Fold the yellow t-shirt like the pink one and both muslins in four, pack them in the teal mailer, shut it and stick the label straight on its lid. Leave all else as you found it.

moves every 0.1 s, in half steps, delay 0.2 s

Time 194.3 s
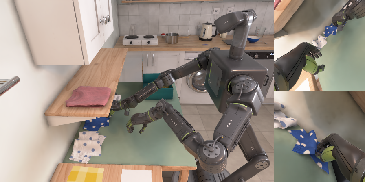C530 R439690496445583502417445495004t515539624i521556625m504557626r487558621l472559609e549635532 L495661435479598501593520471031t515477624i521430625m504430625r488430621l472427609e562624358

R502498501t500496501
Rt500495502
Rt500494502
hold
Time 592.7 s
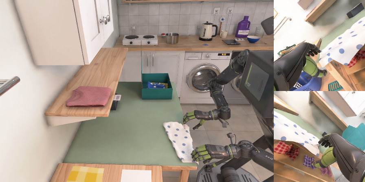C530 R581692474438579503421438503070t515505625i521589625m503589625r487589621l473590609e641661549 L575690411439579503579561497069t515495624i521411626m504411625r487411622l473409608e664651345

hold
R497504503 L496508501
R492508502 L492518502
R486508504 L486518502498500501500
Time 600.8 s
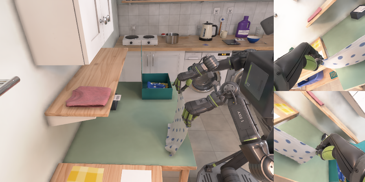C530 R559627475477597501403477504000t515543624i522550626m504548626r488546622l472585610e596625539 L553627412478598501597522496000t514458622i522452625m505455624r487453621l472451609e608631353

R496458501e490456503 L496460499e483450492
Re497484505 L500482500499500498500
hold
R502498501498498501500
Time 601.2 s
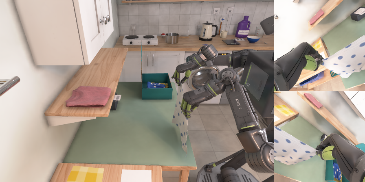C530 R557616475483598501402483504000t515543624i522551626m504548626r488546622l472585610e592610540 L552615412482598500598518496000t514458622i522452625m505455624r487453621l472451609e602618352

hold
R502498501500500500500
hold
hold
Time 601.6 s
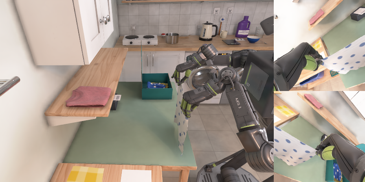C530 R557616475483598500402483503000t515543624i522551626m504548626r488546622l472585610e592610541 L552615412483599500598517496000t514457622i522452625m505454625r487453621l472451609e602617352

hold
hold
hold
hold
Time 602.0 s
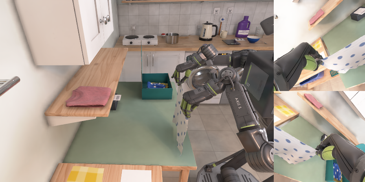C530 R557616475483599501402483503000t515543624i522551626m504548626r488546622l472586610e592610541 L552615412483598500598517496000t514457622i522452625m505454625r487453621l472451609e602617352

hold
hold
hold
hold
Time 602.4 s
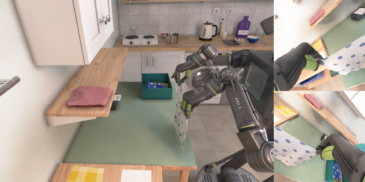C530 R557616475483598501402483503000t515543624i522551626m504548626r488546622l472586610e592610541 L552615412483598500598517496000t514457622i522452625m505454625r487453621l472451609e602617352

hold
hold
hold
hold
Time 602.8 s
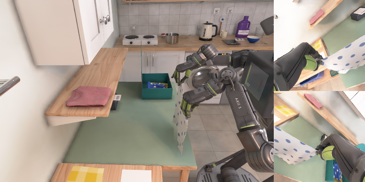C530 R557616475483599501402483503000t515543624i522551626m504548626r488546622l472586610e592610541 L552615412483598500598517496000t514457622i522452625m505454625r487453621l472451609e602617352

hold
hold
hold
hold
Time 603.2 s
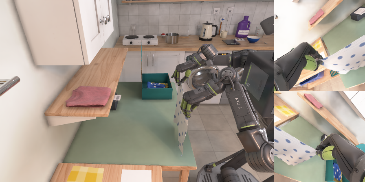C530 R557616475483599501402483503000t515543624i522551626m504548626r488546622l472586610e592610541 L552615412483598500598517496000t514457622i522452625m505454625r487453621l472451609e602617352

hold
B492500500
B478500500
L511494501 B464500499
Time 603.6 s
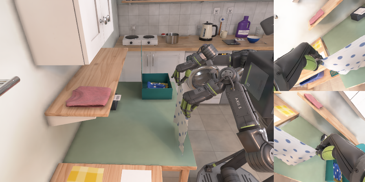C530 R557616475483599501402483503000t515543624i522551626m504548626r488546622l472586610e592610541 L552615412483598500598517496000t514457622i522452625m505454625r487453621l472451609e602617352

B457500499
B459500500
B471500500
hold
